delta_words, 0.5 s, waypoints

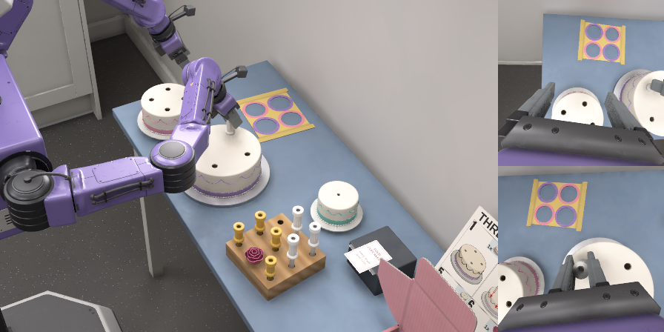R -36 1340 1586, 34 90 29, 64 0 -77, 26. L -158 1290 1764, 44 88 14, 31 0 -95, 94. Base. Camera 1474, 0 69 72, 100 -1 0

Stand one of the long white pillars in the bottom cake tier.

R down 1 ccw 1 open 20 L right 1 down 1
